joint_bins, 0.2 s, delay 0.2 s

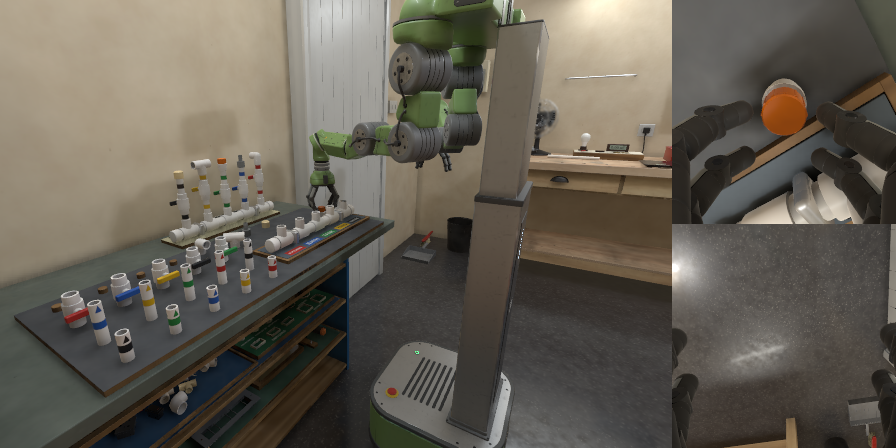R joints 62 -24 87 54 110 159 57, 261 -543 164, 0 0 -100, 99 -16 0, 126, tips 18 -74 147, 18 74 147, -18 74 147, -18 -74 147. L joints -25 2 76 14 36 -111 114, 520 -7 60, 0 0 -100, -60 -80 0, 42, tips 19 29 147, 18 -29 147, -18 -29 147, -18 29 147. Torso joints 722. Base. Camera -232 1053 417, 52 -80 -31, -84 -54 -2

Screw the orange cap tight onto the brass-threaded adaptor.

128 128 128 128 128 128 128 255 128 128 128 128 128 128 128 128 128 128 128 128 128 128 128 128 128 128 130 85 128 128 128 128 128 128 128 128 128 128 128 128 128 128 128 128
